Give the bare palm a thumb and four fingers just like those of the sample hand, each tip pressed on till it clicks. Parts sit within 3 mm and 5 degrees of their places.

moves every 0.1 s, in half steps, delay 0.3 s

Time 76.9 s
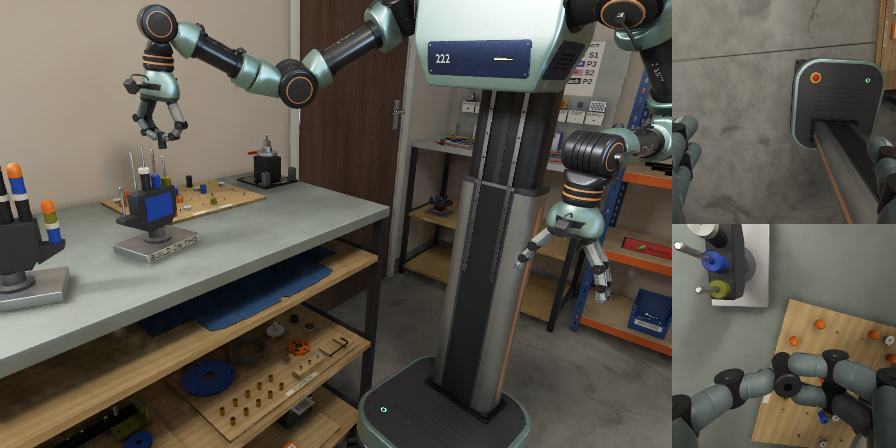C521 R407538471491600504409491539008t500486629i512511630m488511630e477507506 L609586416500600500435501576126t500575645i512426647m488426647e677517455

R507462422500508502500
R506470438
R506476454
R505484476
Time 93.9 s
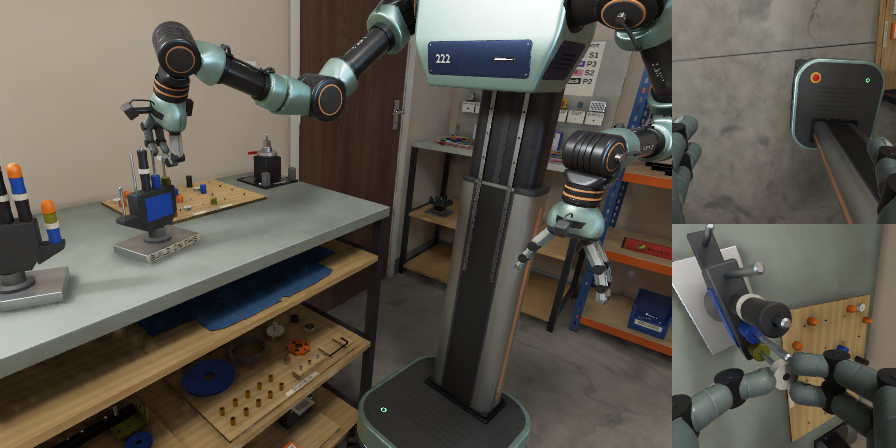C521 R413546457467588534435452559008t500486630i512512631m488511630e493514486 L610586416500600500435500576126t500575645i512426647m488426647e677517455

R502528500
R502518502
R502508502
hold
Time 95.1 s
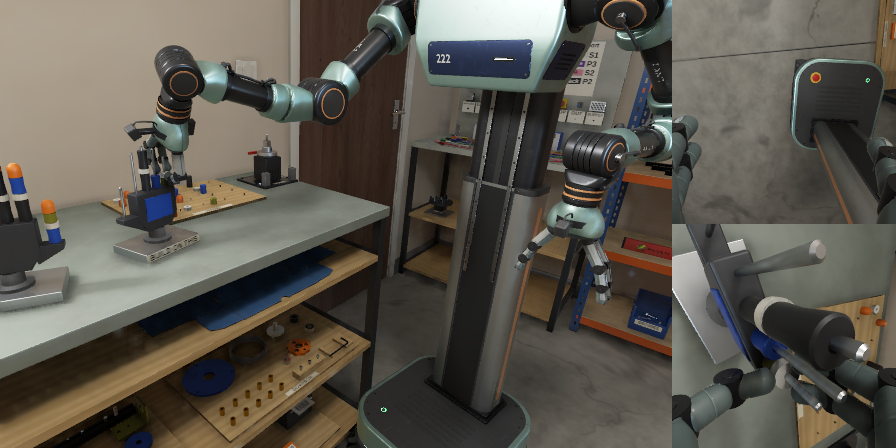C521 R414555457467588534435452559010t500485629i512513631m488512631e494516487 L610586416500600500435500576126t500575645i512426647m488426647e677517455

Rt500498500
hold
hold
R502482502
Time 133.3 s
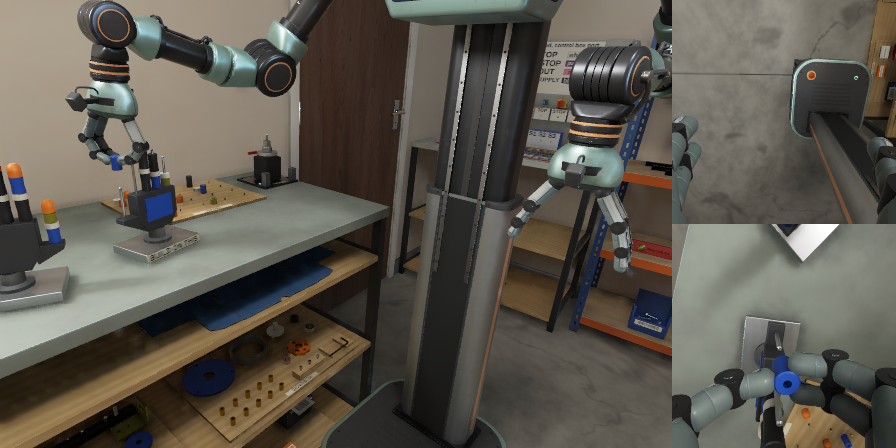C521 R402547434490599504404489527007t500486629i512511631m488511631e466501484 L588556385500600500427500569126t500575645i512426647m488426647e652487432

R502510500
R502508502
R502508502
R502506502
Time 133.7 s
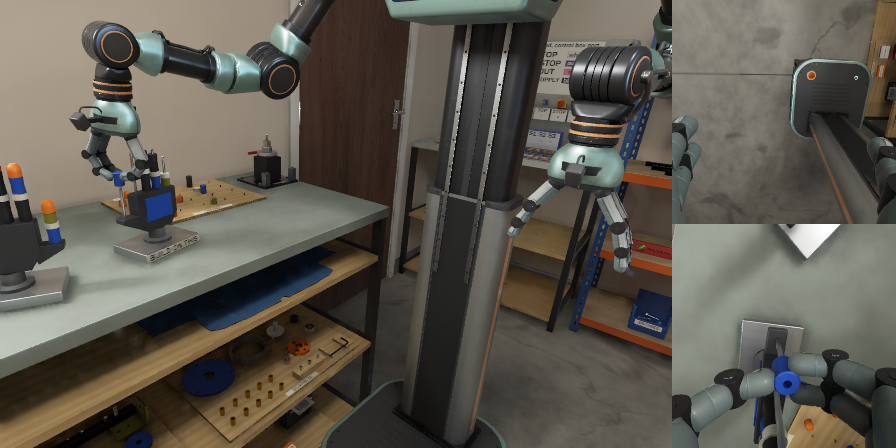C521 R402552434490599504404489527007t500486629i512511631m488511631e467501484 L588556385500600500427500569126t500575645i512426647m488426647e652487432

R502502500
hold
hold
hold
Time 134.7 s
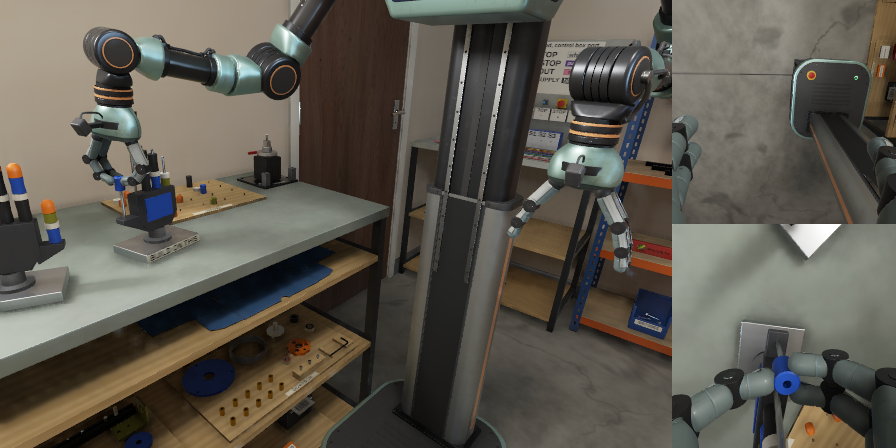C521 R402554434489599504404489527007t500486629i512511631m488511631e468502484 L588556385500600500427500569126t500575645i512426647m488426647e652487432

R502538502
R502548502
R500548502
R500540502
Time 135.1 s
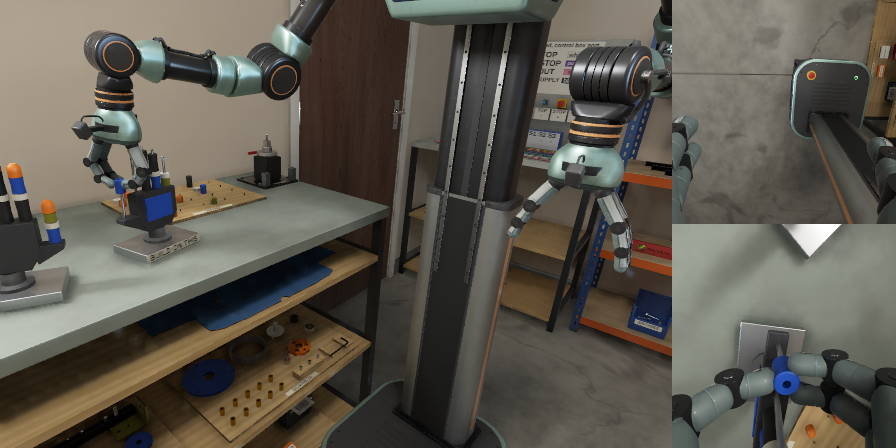C521 R402558434490599504404489527007t500486629i512511631m488510631e468502483 L588556385500600500427500569126t500575645i512426647m488426647e652487432

R502530502
R502516502
hold
hold
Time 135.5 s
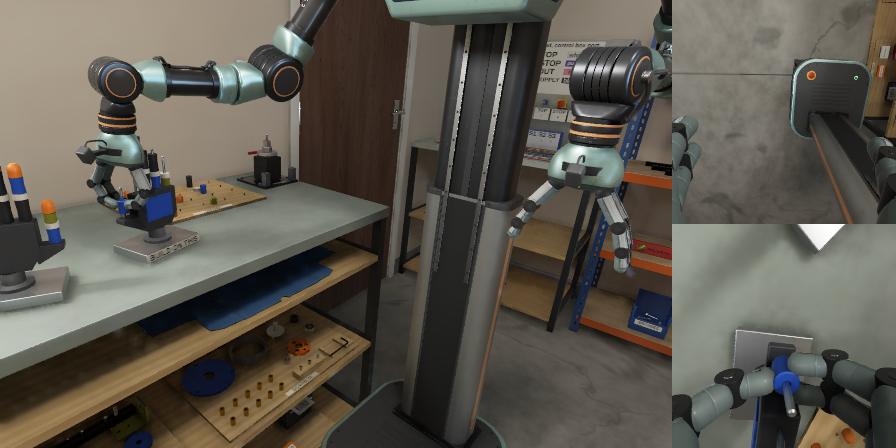C521 R402567434490599504404489527007t500486629i512511631m488510631e469503481 L588556385500600500427500569126t500575645i512426647m488426647e652487432

hold
Rt500503498i500497498m500497498
Rt500500499i500499500m500499500
Rt500498500i500502500m500502500
Rt500497500i500503500m500503500
R502498500t500496500i500505500m500505500
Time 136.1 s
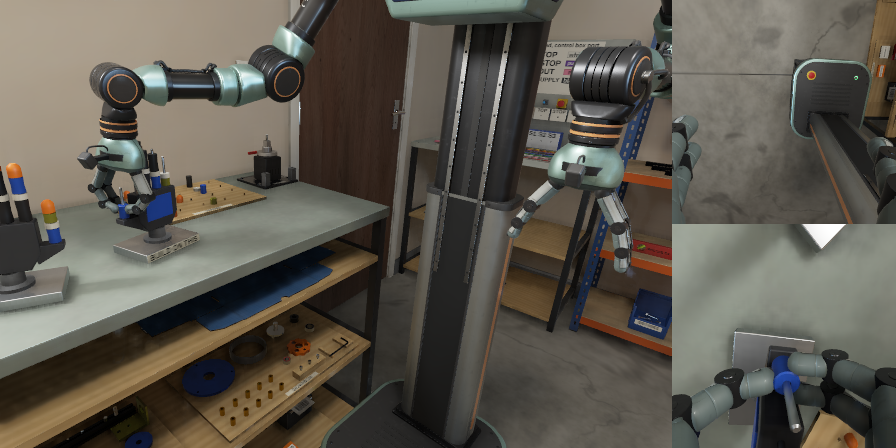C521 R402568434489599504404489527007t500486629i512511631m488510631e470503481 L588556385500600500427500569126t500575645i512426647m488426647e652487432

Rt500494500i500507500m500507500
Rt500497500
hold
hold
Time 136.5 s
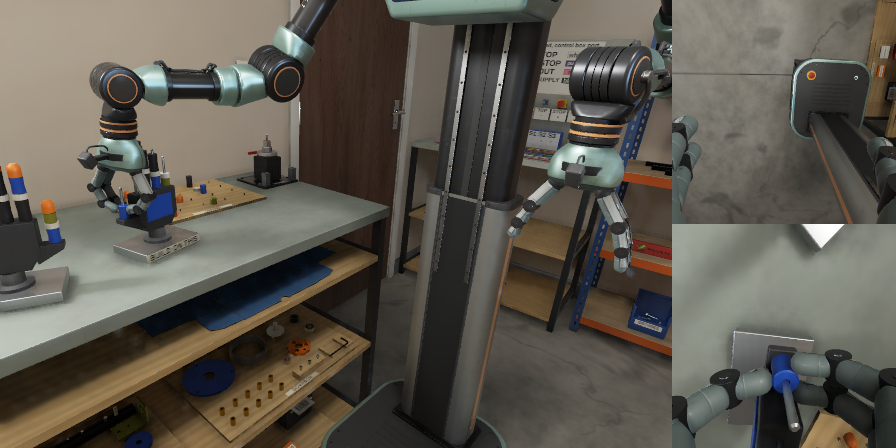C521 R402568434489599504404489527015t500482629i512515631m488514631e470503481 L588556385500600500427500569126t500575645i512426647m488426647e652487432

hold
R502482500
R502456500
R497440504
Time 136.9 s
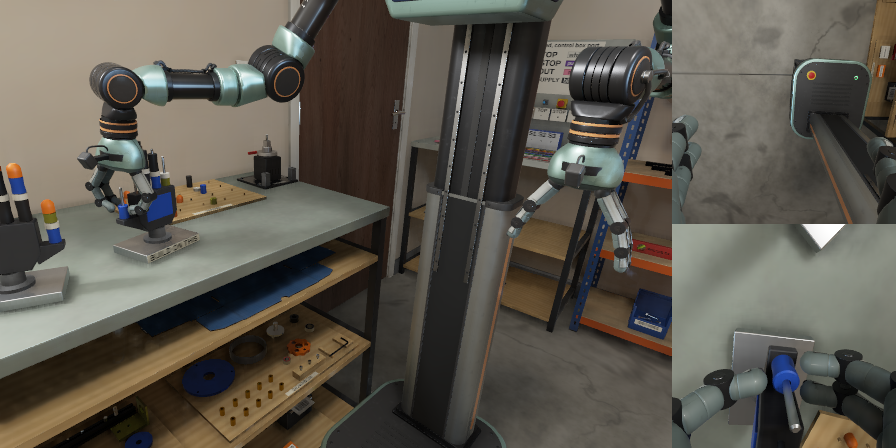C521 R402568434489599504404489527022t500480629i512519631m488519631e470503481 L588556385500600500427500569126t500575645i512426647m488426647e652487432

R489440507
R472448510500508500500
R449456515500518498500
R437472527498526498500
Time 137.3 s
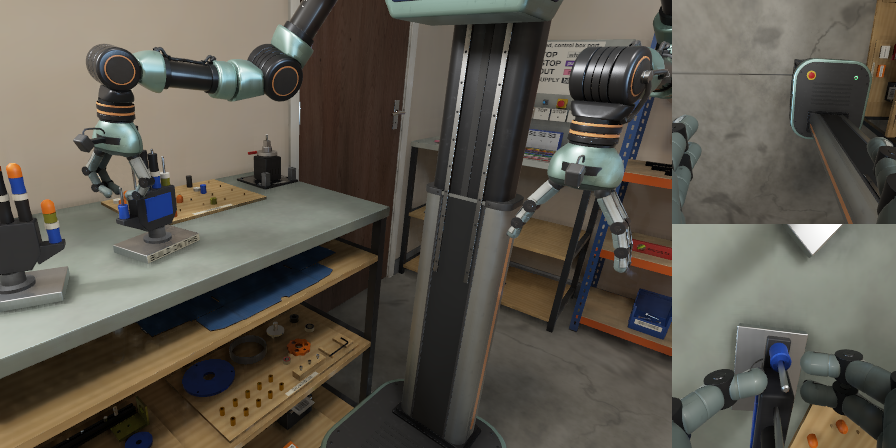C521 R400557434489599504404489526022t500480629i512519631m488519631e468502483 L588556385500600500427500569126t500575645i512426647m488426647e652487432

R437490542498530498500
R451508562498532498500
R466520580498530500500
R484528597498528500500
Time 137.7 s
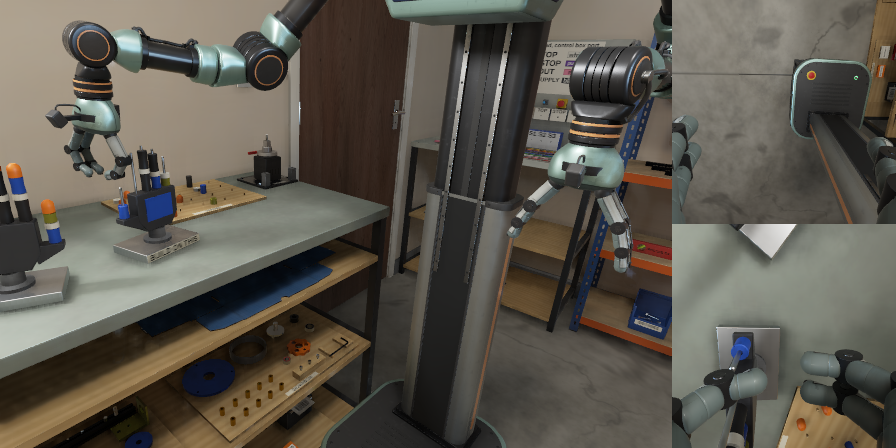C521 R390552438491599504409490540022t500480629i512519631m488519631e461497482 L588556385500600500427500569126t500575645i512426647m488426647e652487432

R499532605498526500500
R510532602498522500500
R516534603498520500500
R520534602498518498500
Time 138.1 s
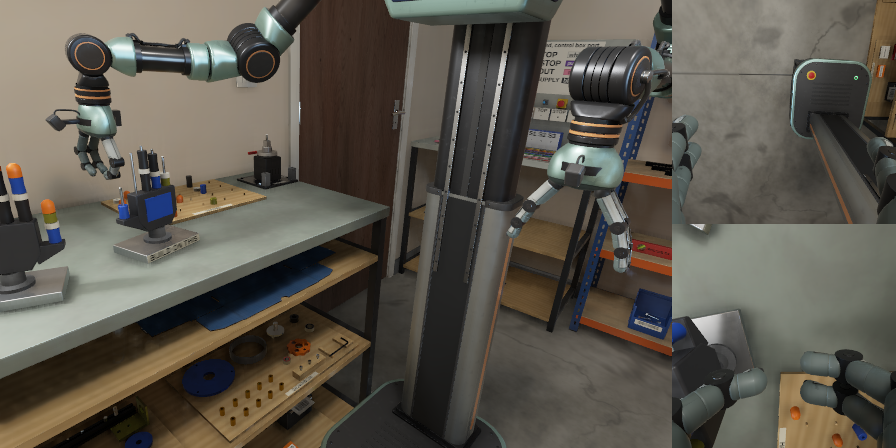C521 R384557458494600505421492560022t500480629i512519631m488519631e457492495 L588556386500600500427500569126t500575645i512426647m488426647e652486432

R522534602498518498500
R524534600498516500500
R526534603500514500500
R526534601500512500500
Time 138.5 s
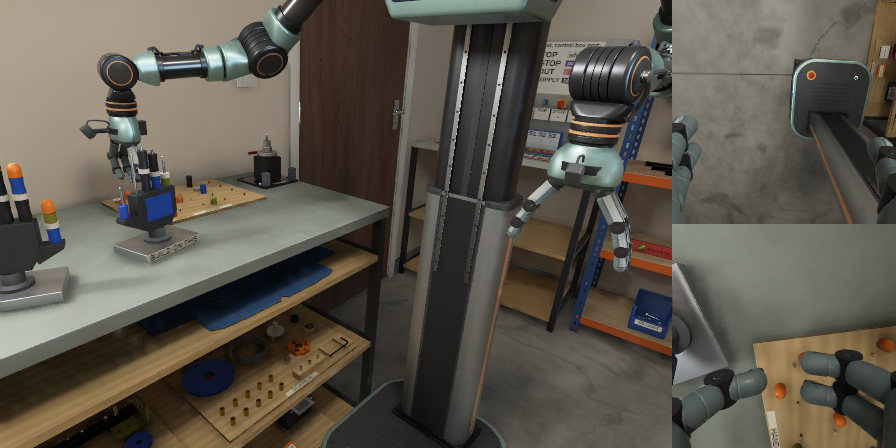C521 R387565480495600505430494571022t500480629i512519631m488519631e459490512 L588556386500600500427500569126t500575645i512426647m488426647e652487432

R524532598498512500500
R523532594498510500500
R520528588500508500500
R518524573500506500500
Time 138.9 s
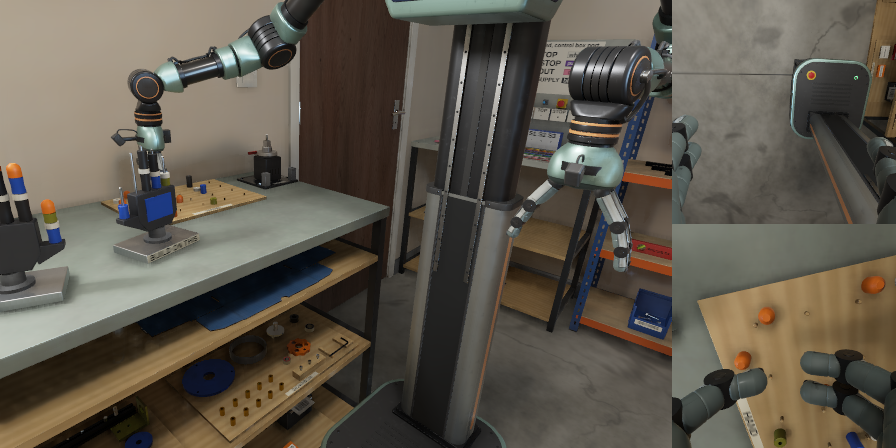C521 R392573501496600504437494577022t500480629i512519631m488519631e463484526 L588556386500600500427500569126t500575645i512426647m488426647e652487432

R516518557
R511512536
R506504517
hold
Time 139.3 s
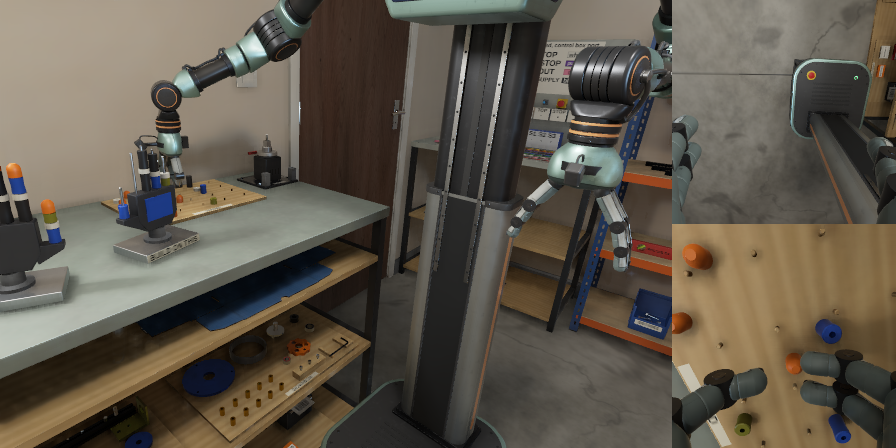C521 R396578517496600504440495580022t500480629i512519631m488519631e465481532 L588556386500600500427501569126t500575645i512426647m488426647e652487432

hold
hold
hold
hold
R503498496
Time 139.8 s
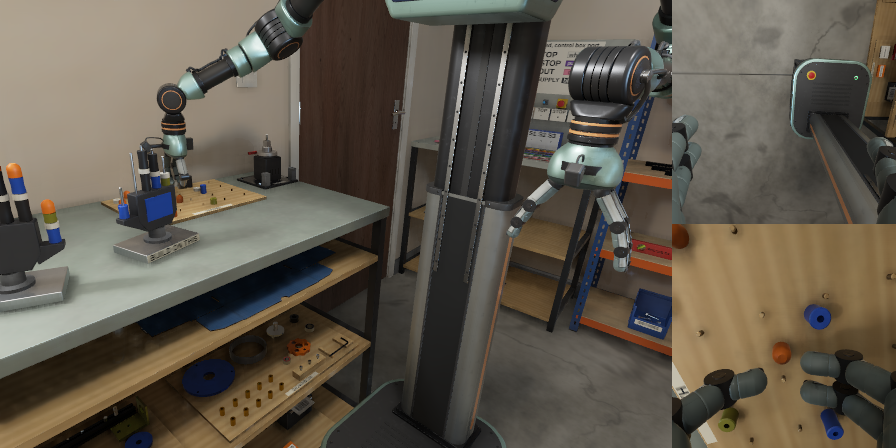C521 R396579519496600504440495580022t500480629i512519631m488519631e465480533 L588556386500600500427501569126t500575645i512426647m488426647e652487432

hold
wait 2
R502516498
R503536496500502498500
R503544496
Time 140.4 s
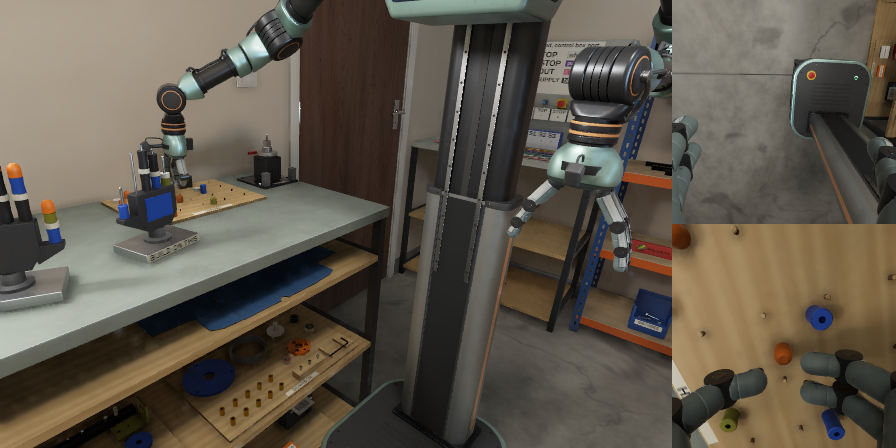C521 R397579519496600504440495580022t500480629i512519631m488519631e465480533 L588556386500600500427501569126t500575645i512426647m488426647e652487432

R503536496
R502526498
R502516498
hold
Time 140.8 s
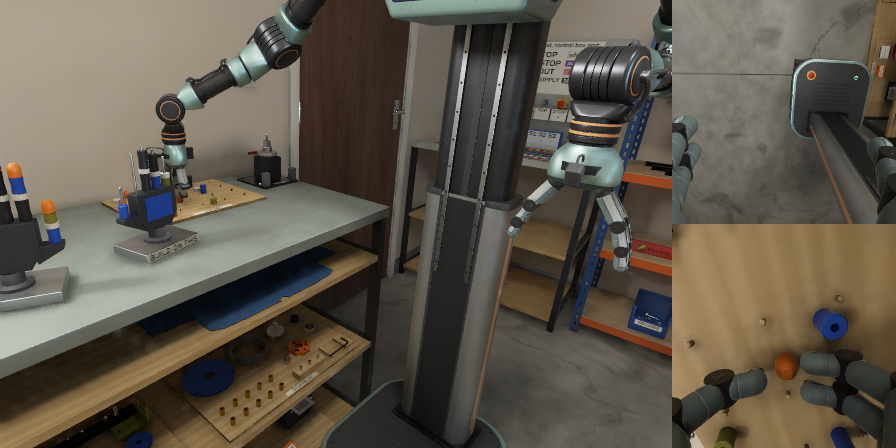C521 R397587518498600504441496581022t500480629i512519631m488519631e465487525 L588556386500600500427501569126t500575645i512426647m488426647e652487432

R502500500
hold
hold
hold
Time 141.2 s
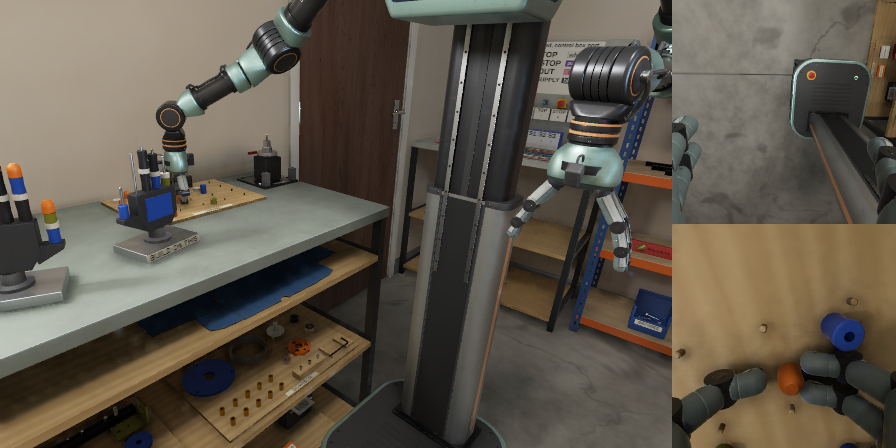C521 R397590518497600504441495581022t500480629i512519631m488519631e465488523 L588556386500600500427501569126t500575645i512426647m488426647e652487432

hold
hold
R500496502
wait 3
R502498498t500507500i500495500m500495500
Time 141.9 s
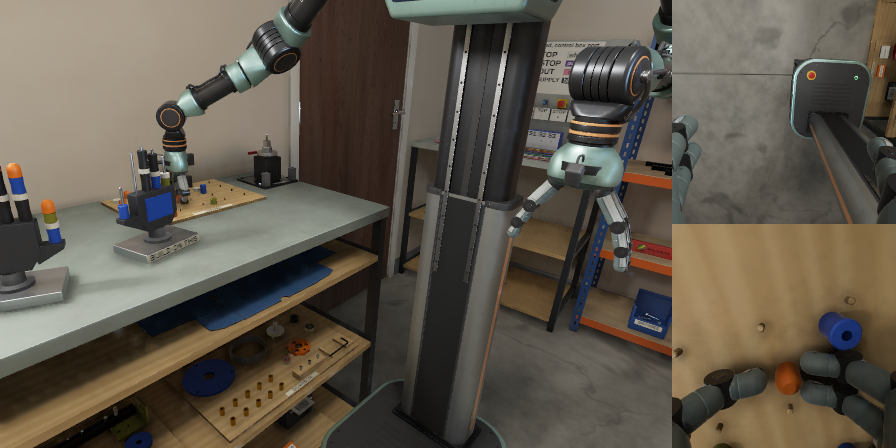C521 R397590519497600504441495581022t500480629i512519631m488519631e465488523 L588556386500600500427501569126t500575645i512426647m488426647e652487432

hold
R504498501i500495500m500495500
Rt500503500i500495500m500495500
R502498500t500497500i500495500m500499500
Ri500495500
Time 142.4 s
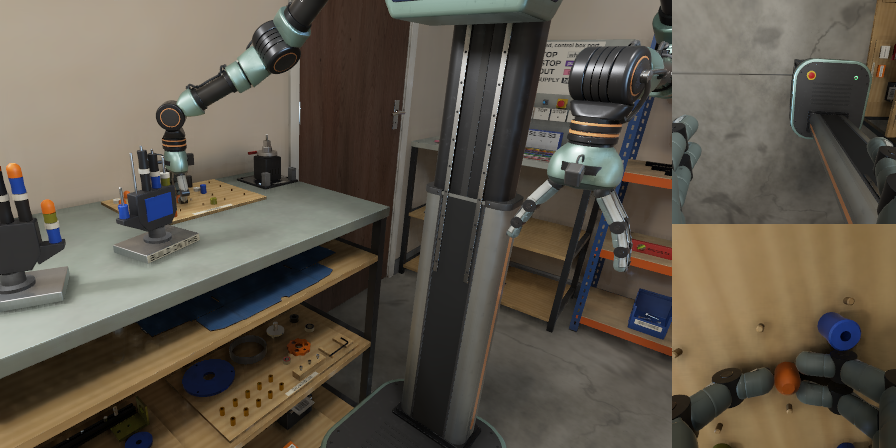C521 R397590519497600504441495581012t500486630i512515631m488515631e465488523 L588556386500600500427501569126t500575645i512426647m488426647e652487432

Ri500494499m500501499
Rt500501499i500499499m500499499
Rt500505498i500498498m500496498
Rt500508496i500497497m500494497
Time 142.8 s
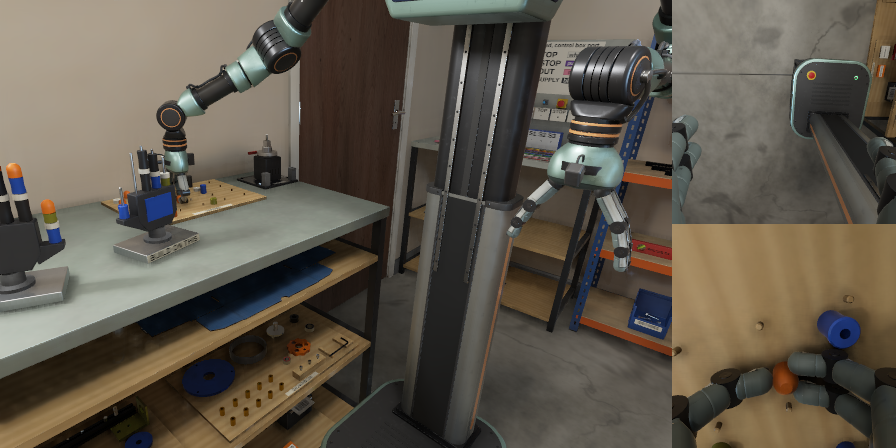C521 R397590519497600504441495581011t500483630i512510631m488514631e465488523 L588556386500600500427501569126t500575645i512426647m488426647e652487432

Ri500496498m500494498
Rt500507497i500495498m500493497
R502488498t500508497i500495498m500491496
R503470496t500508496
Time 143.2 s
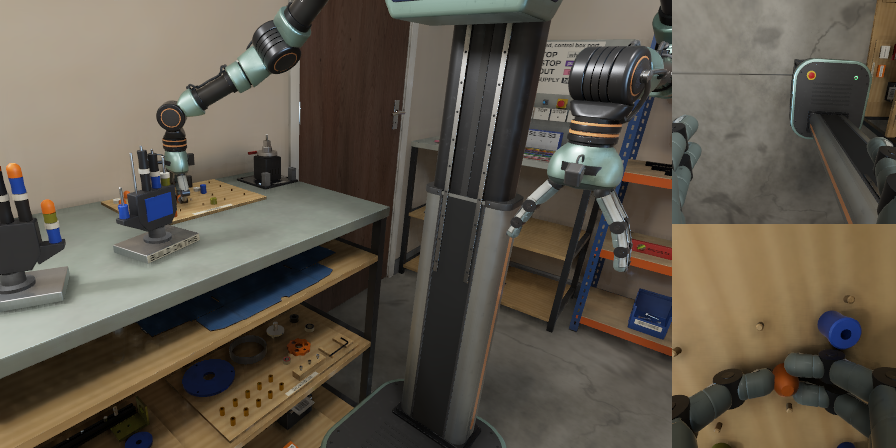C521 R397590519497600504441495581007t500486628i512508629m488513630e465488523 L588556386500600500427501569126t500575645i512426647m488426647e652487432

R504452486500498502500t500509496i500494498m500489495
R508444469502492502500t500509495m500488494
R514438447502486500500t500510495
R516432432500482500500t500511493i500495498m500486492
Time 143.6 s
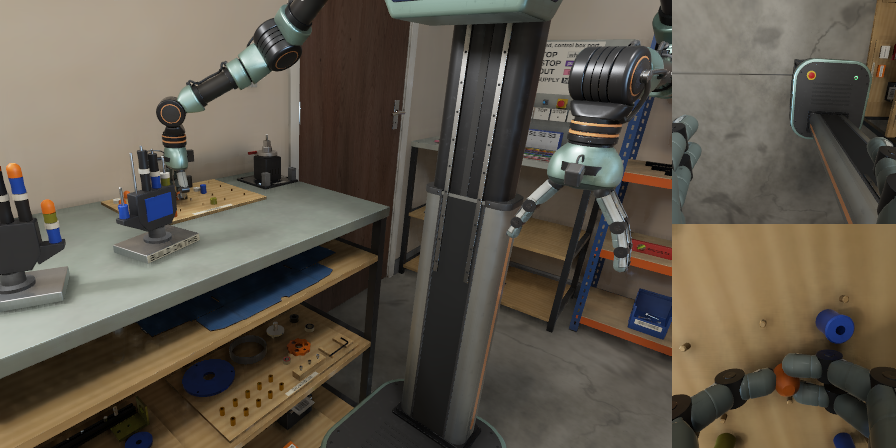C521 R397585518497600504441495580006t500487629i512507629m488513631e466485529 L588556386501600500427501569126t500575645i512426647m488426647e652487432

R517426422500480500500t500512493m500485491
R520426418500480500500t500512492m500484490
R518428418500480500500t500513492i500498501m500482489
R518430418500482500500
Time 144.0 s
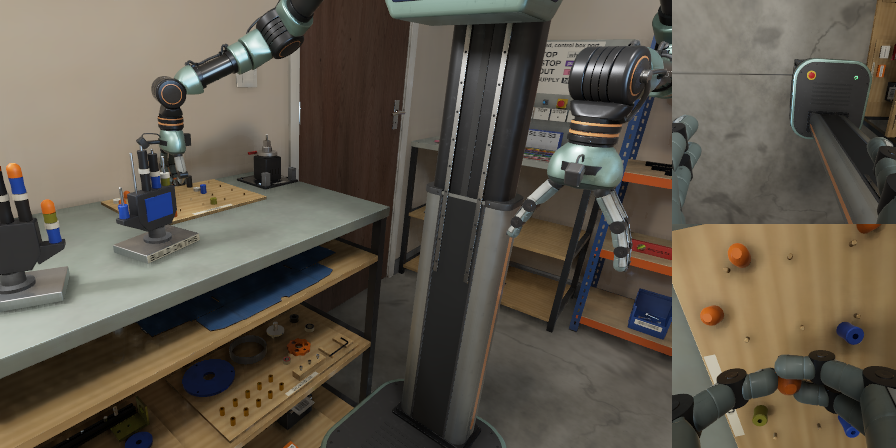C521 R400571505495600505431493572002t500488629i512502627m488513632e465477536 L588556386500600500427501569126t500575645i512426647m488426647e652487432

R516430415502482500500
R516430413502482500500t500512492i500501502
R517432409500484500500t500511493i500502502m500482489
R517436409500486500500t500509494i500504503m500484490
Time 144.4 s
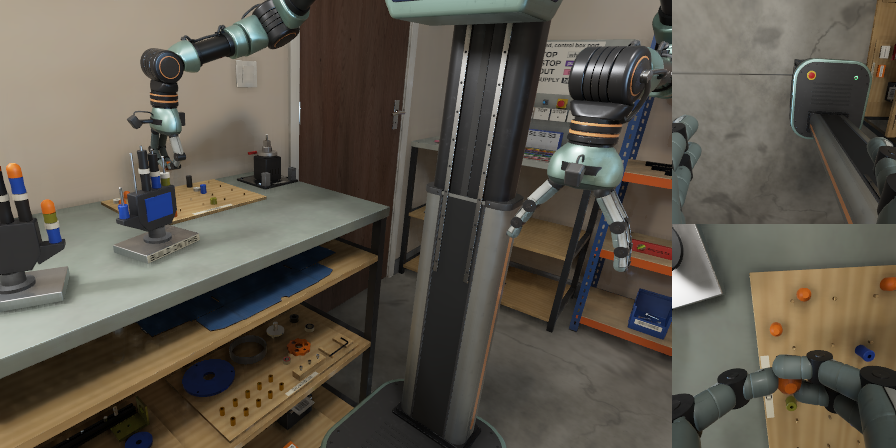C521 R403556487494600505422492562001t500488629i512501628m488514632e462474536 L588556386500600500427501569126t500575645i512426647m488426647e652487432

R515440409500486500500t500510493m500483489
R513442407500486502500t500509494i500504504
R513446407500488502500
R512454415502490500500i500505504
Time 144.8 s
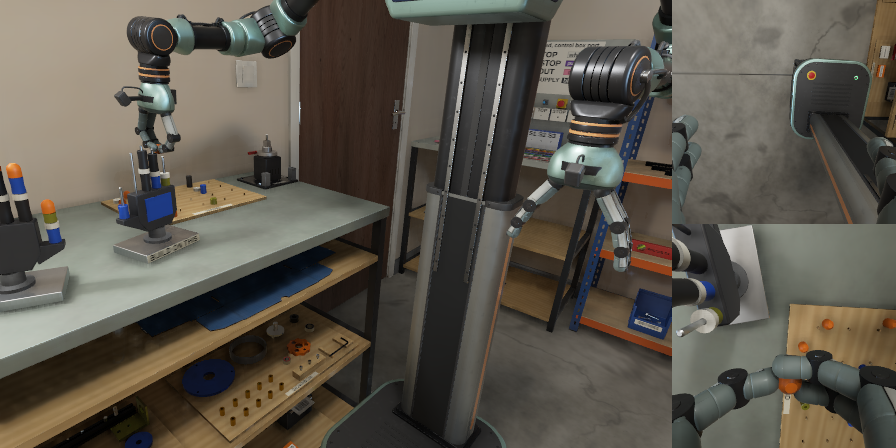C521 R406543468493600505416492553002t500488629i512501628m488514632e461482526 L588556386500600500427501569126t500575645i512426647m488426647e652487432

R508462426502494500500
R506470442
R505480462500498500500
R504492484i500506505m500483488
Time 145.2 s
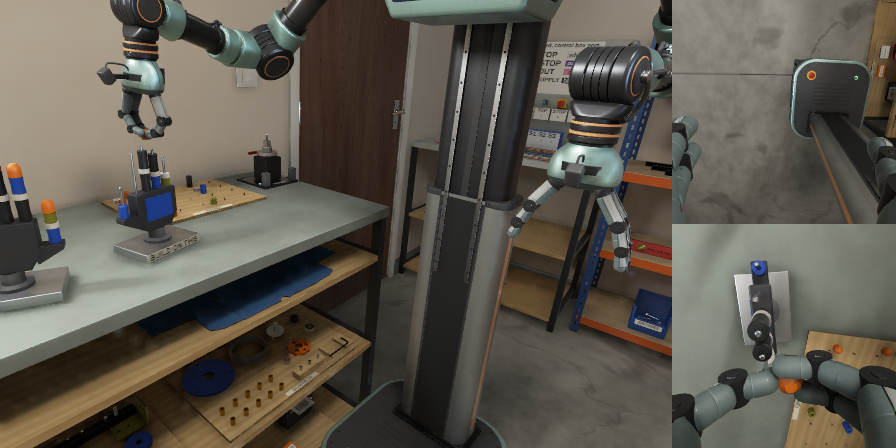C521 R408533451492600505412491547002t500488629i512501628m488514632e462494508 L588556385500600500427501569126t500575645i512426647m488426647e652487432

hold
hold
hold
hold
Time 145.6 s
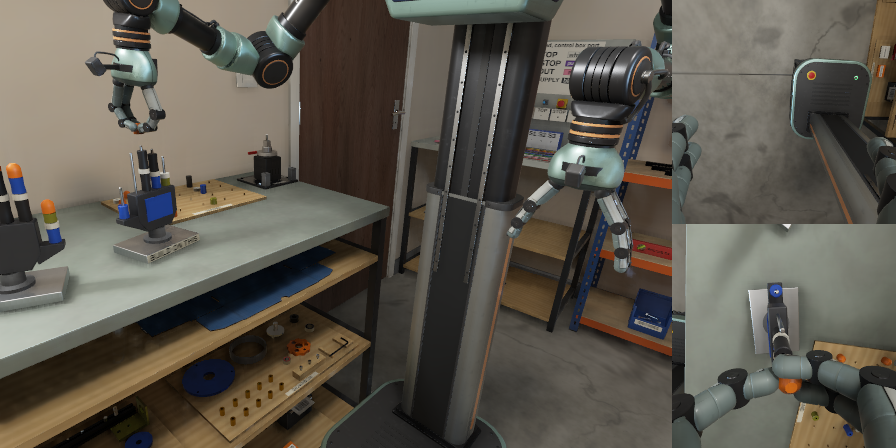C521 R408531445492600505412491546002t500488629i512501628m488514632e462496501 L588556385500600500427500569126t500575645i512426647m488426647e652487432

R502508500497500504500m500482487
R502520500497500506500
R504524501497500506500
R504520501
R502512500
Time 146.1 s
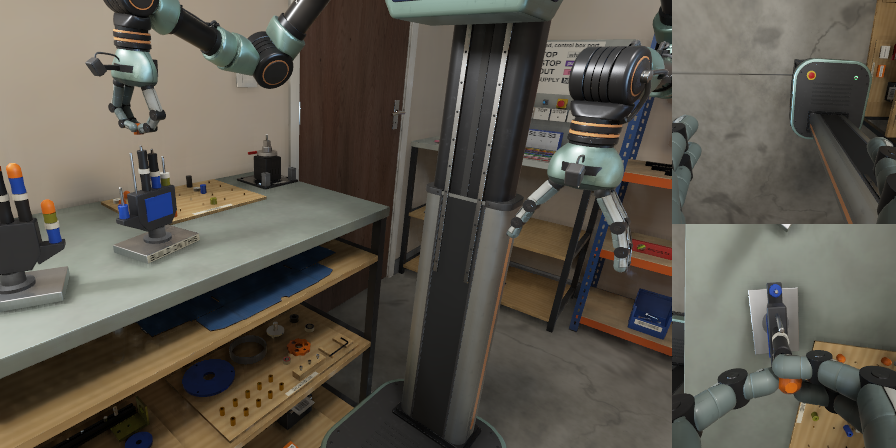C521 R408532445491599504412490546002t500488629i512501628m488514632e463497502 L588556385500600500427500569126t500575645i512426647m488426647e652487432

hold
hold
hold
hold
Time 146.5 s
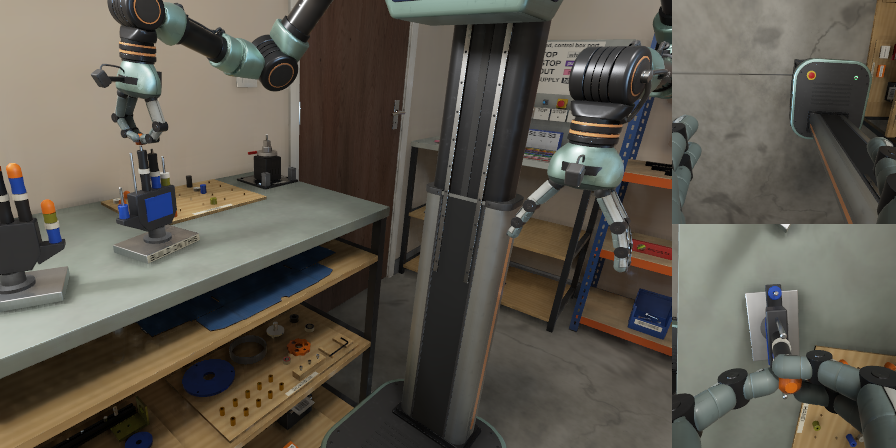C521 R408536446489599503412489546002t500488629i512501628m488514632e465498502 L588556386500600500427500569126t500575645i512426647m488426647e652487432

R502500502
R502504502
R504508503
R502508500
R502510500t500510493i500506505m500481486
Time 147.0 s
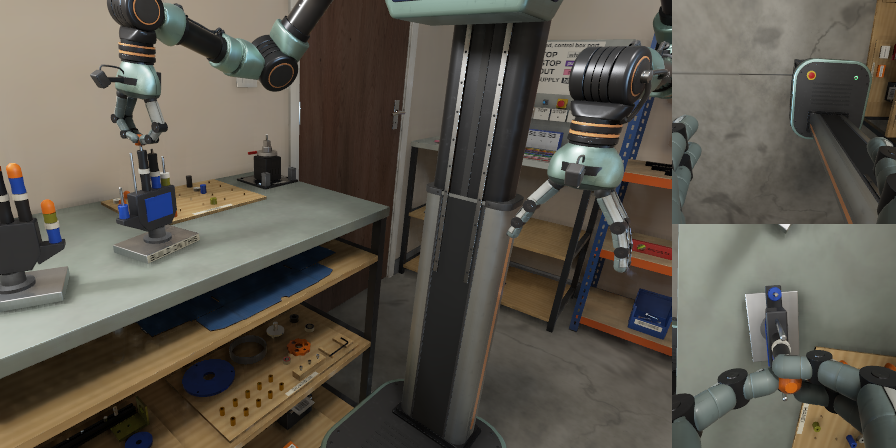C521 R408536445489599503412489546002t500488629i512501628m488514632e465498502 L588556385500600500427500569126t500575645i512426647m488426647e652487432

R502510500t500512492m500480485
R502514500t500513491i500505505m500479484
R502516500500502498500
R502518500m500480485
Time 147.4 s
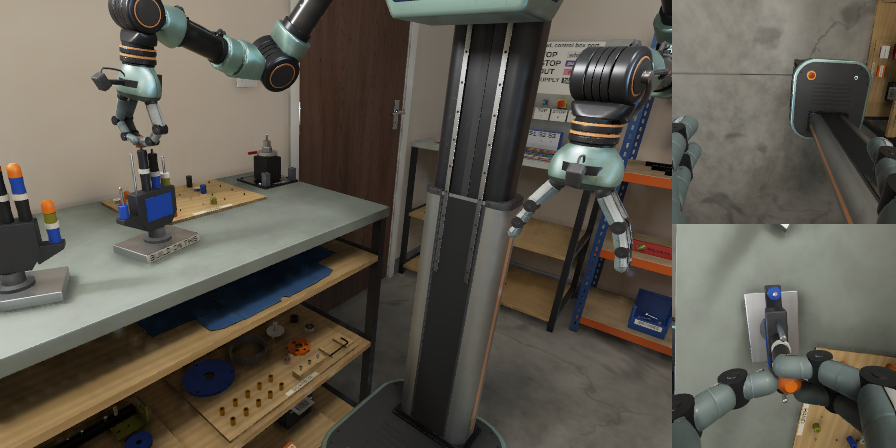C521 R408537446488599503412488546002t500488629i512501628m488514632e465498502 L589556386500600500427500569126t500575645i512426647m488426647e652487432

R502518500i500505506
R502518500
R502518500
R502520500
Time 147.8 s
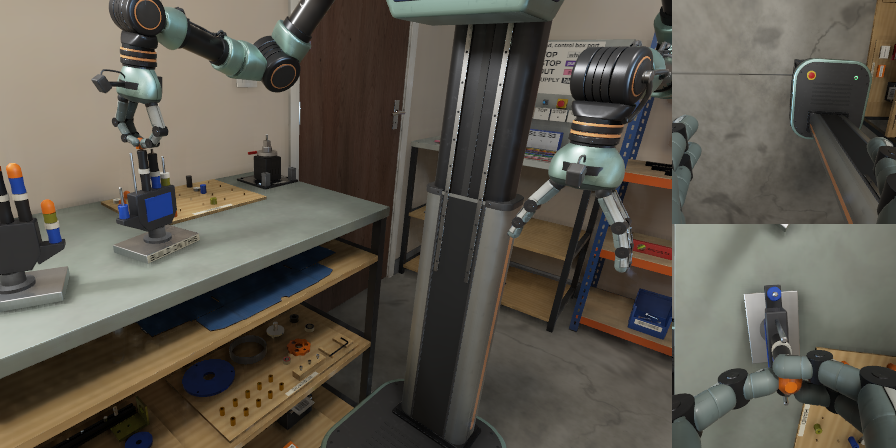C521 R408539446489599503412489547002t500488629i512501628m488514631e466499502 L589556386500600500427500569126t500575645i512426647m488426647e652487432

R500500500i500495497m500484493
hold
hold
Rt500513491m500482491
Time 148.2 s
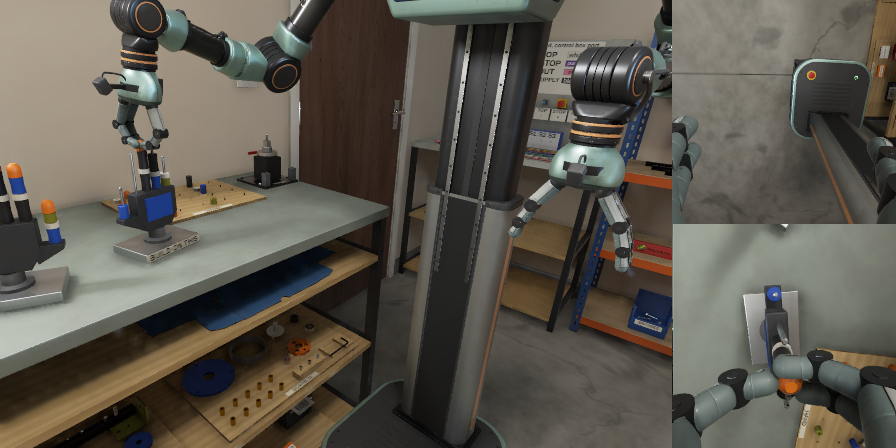C521 R408539445488599503412488547002t500489629i512501628m488514631e466499502 L589556386500600500427500569126t500575645i512426647m488426647e652487432

hold
hold
R502498500
R502494500
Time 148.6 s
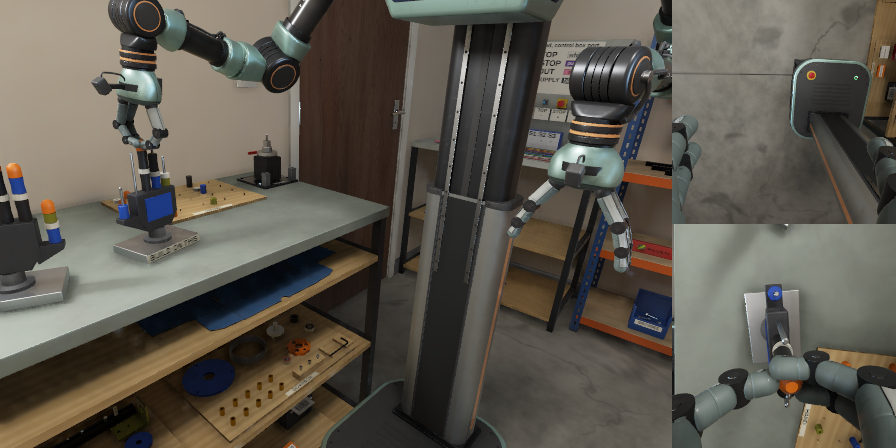C521 R409539445489599503412489547001t500489629i512499627m488514632e466499502 L589556386500600500427500569126t500575645i512426647m488426647e652487432

Rt500512493i500498499m500483492
Rt500509494i500499500m500485493
Rt500510494
hold
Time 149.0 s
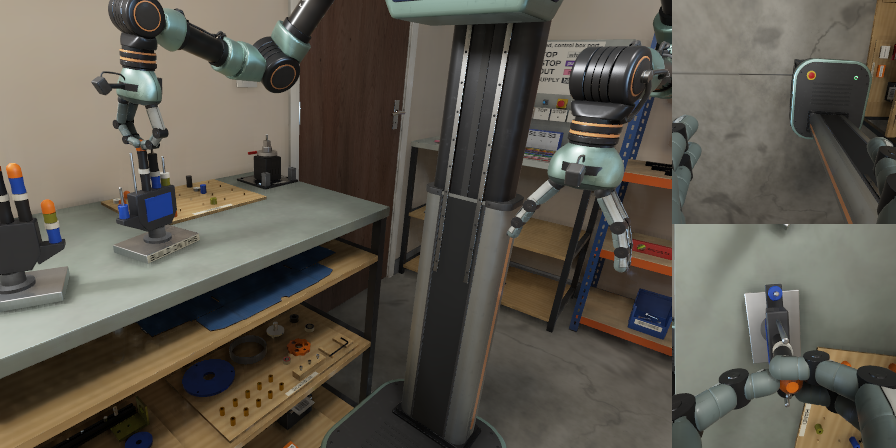C521 R409539445489599503412489547000t500489629i512499627m488514632e466498502 L588556385500600500427500569126t500575645i512426647m488426647e652487432

Rt500507495i500500499m500489494
Rt500502499i500500499m500496499
Rt500499500i500501500m500501500
Rt500498500i500502500m500502500
Rt500497499i500504500m500503499
Rt500496499i500505500m500504499
Rt500492500i500517502m500508498
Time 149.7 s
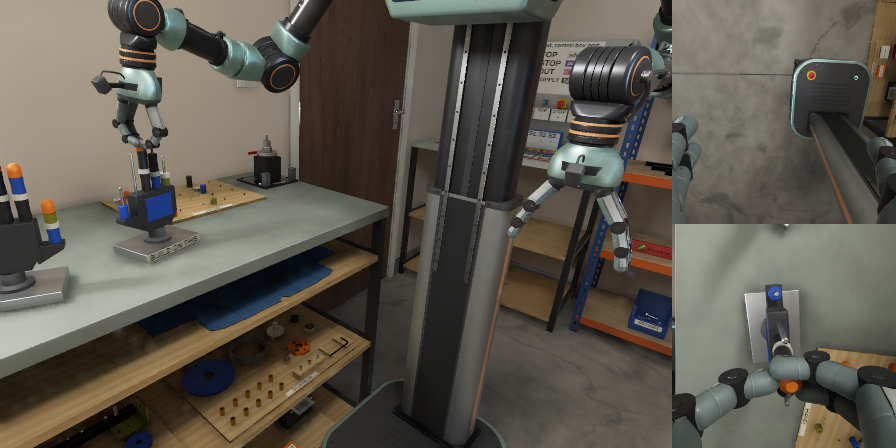C521 R408539445489599503412489547002t500488630i512499627m488515633e466498502 L588556385500600500427500569126t500575645i512426647m488426647e652487432

Rt500494500i500520503
Ri500522504m500501499
Rt500499500i500511502m500497499
R502496502i500501501
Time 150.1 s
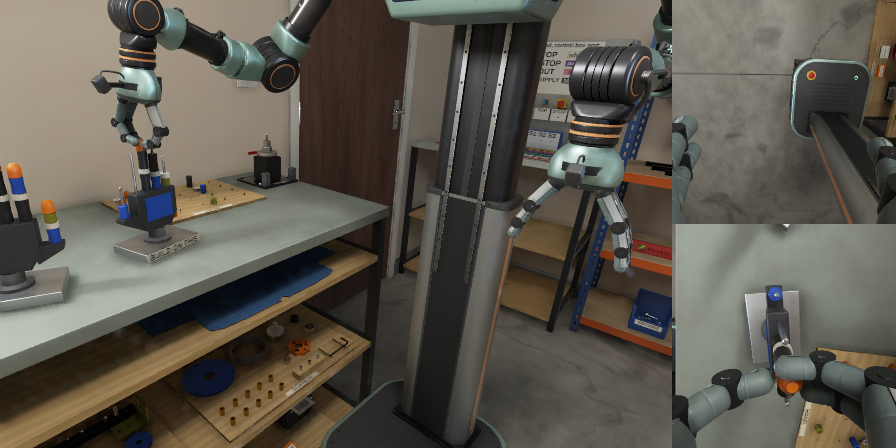C521 R408538445489599503412489547016t500482629i512509627m488521632e466498502 L588556385500600500427500569126t500575645i512426647m488426647e652487432

R501480508500498500500i500496501
R499466518500496500500
R492470541500490498500m500499500
R485484564501482496500i500499500
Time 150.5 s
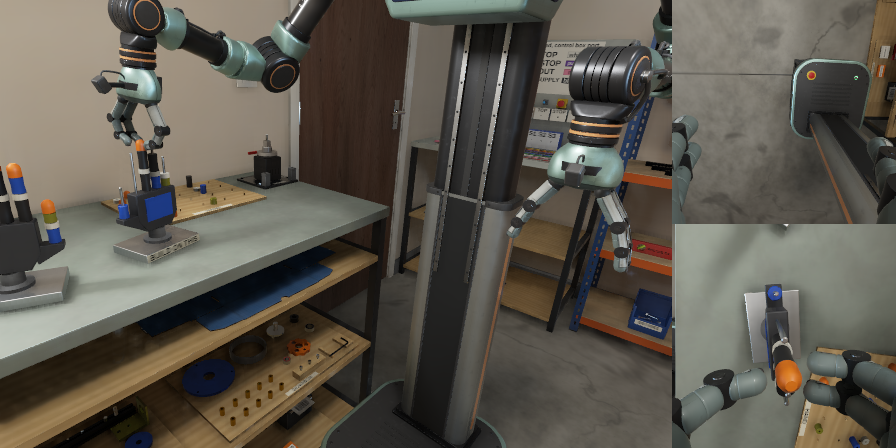C521 R408538446489599503412489547024t500480629i512522630m488520631e465498503 L588556385500600500427500569126t500575645i512426647m488426647e652487432

R474502583501478494500
R464514594499478494500
R460520595499482496500
R458522595501484496500
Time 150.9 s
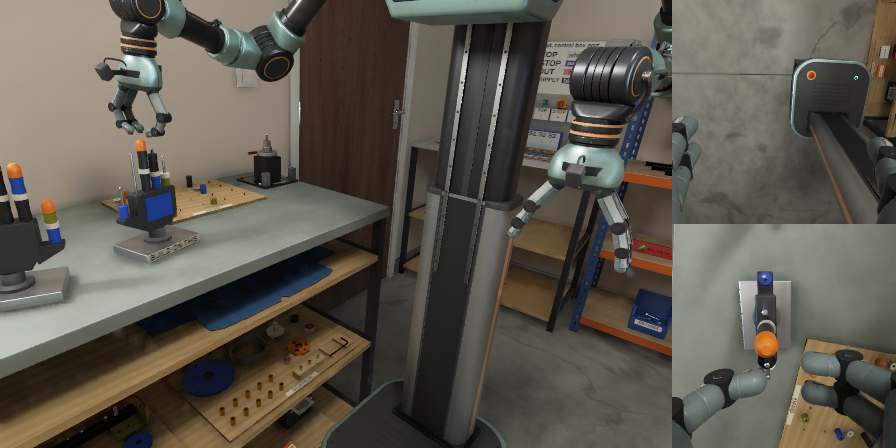C521 R407533453490599503409490540022t500480629i512519631m488519631e461491513 L588556385500600500427500569126t500575645i512426647m488426647e652487432

R459524591500484498500
R459524587498486498500
R466520572498492498500
R474514557500496500500
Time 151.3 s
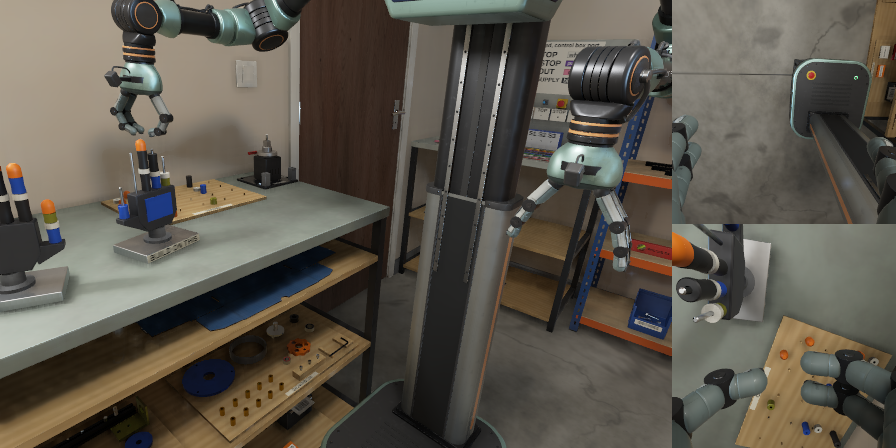C521 R397538476494600501403494525022t500480629i512519631m488519631e456470532 L588556386500600500427500569126t500575645i512426647m488426647e652487432

R485508532
hold
hold
hold
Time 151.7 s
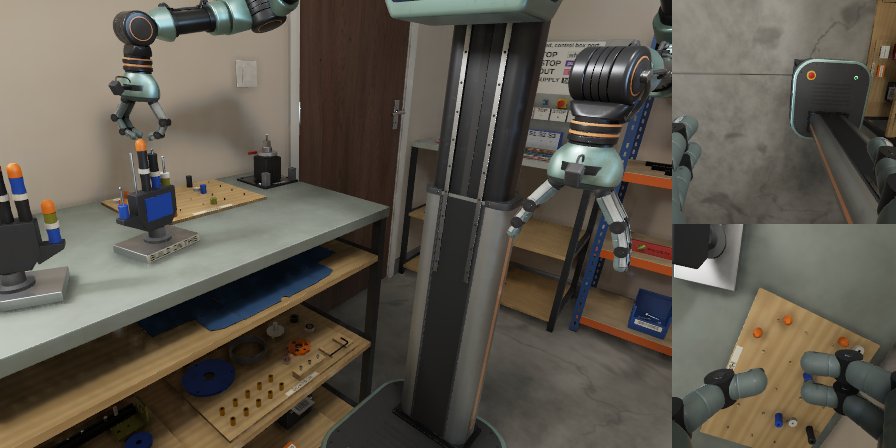C521 R390543490495600500402495520022t500480629i512519631m488519631e455464535 L588556386500600500427501569126t500575645i512426647m488426647e652487432

hold
hold
R504498501
hold
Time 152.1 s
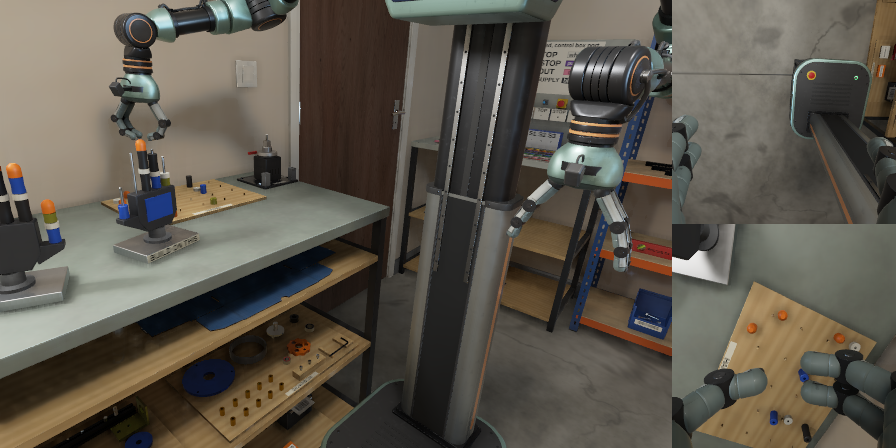C521 R390543490495600501402495520022t500480629i512519631m488519631e455464535 L588556386500600500427501569126t500575645i512426647m488426647e652487432

hold
R502498498
hold
B501500500
B509501498
B523502493
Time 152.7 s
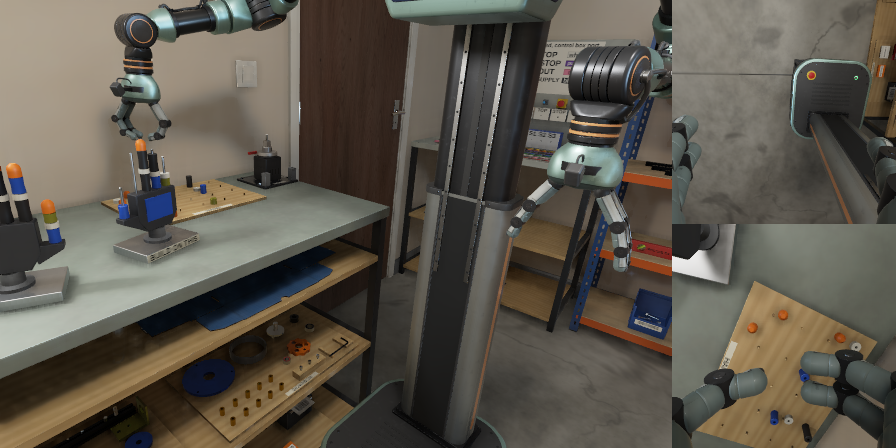C521 R390543490495600501402495520022t500480629i512519631m488519631e455464535 L588556386500600500427501569126t500575645i512426647m488426647e652487432

B539502489
B551503486
B556504485
B555504485
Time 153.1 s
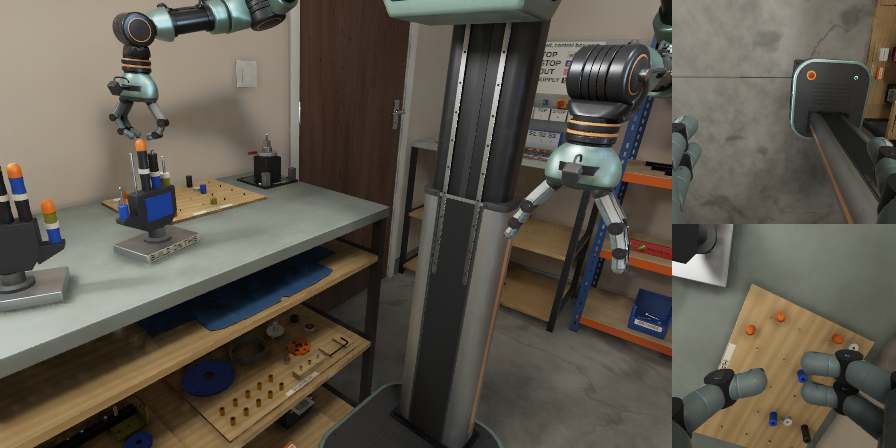C521 R387542489494600500403494522022t500480629i512519631m488519631e451464531 L583556380500600499428501570126t500575645i512426647m488426647e646487424

B548503487
B536502490
B519501495
hold
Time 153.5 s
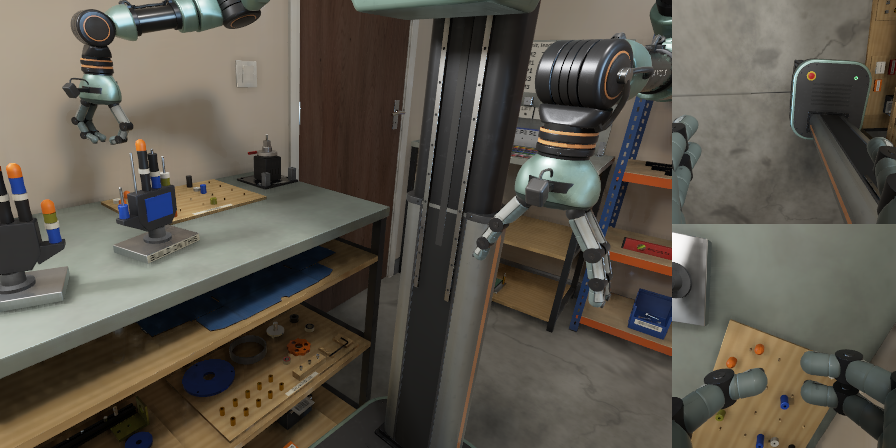C521 R371543476495600501403495526022t500480629i512519631m488519631e440464518 L563556359501600500431500573126t500575645i512426647m488426647e630487403

hold
hold
hold
hold
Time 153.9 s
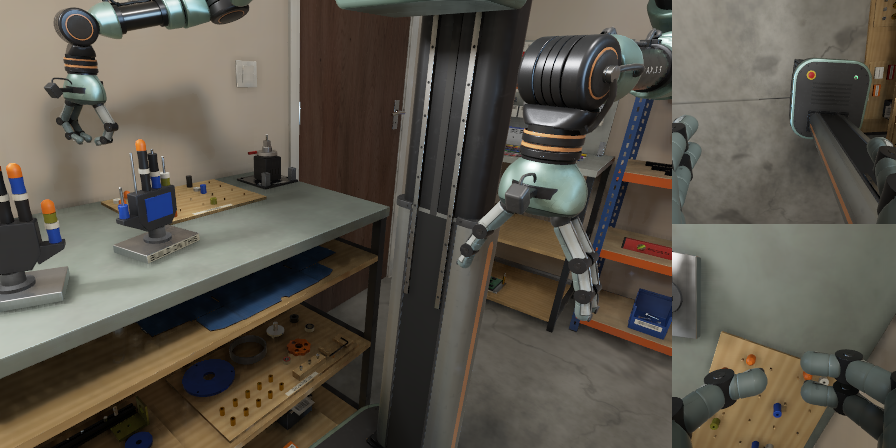C521 R369543475495600501404495526022t500480629i512519631m488519631e437463516 L560556358500600500432501573126t500575645i512426647m488426647e627486399

hold
hold
hold
hold
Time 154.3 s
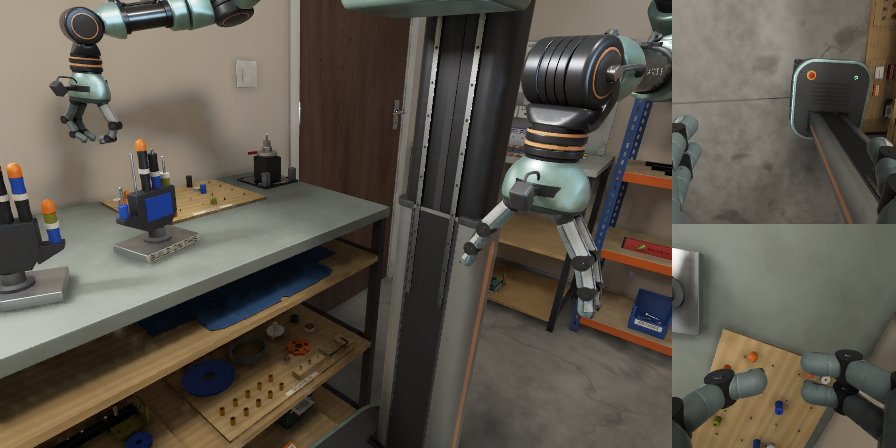C521 R369543475495600501404495526022t500480629i512519631m488519631e437464516 L560556357501600500432501573126t500575645i512426647m488426647e626487399

hold
R502506498e500508500 L502508500e500508500
R500520498e500522500 L500522498e500522500
R500534498e500536500 L500536498e500536500
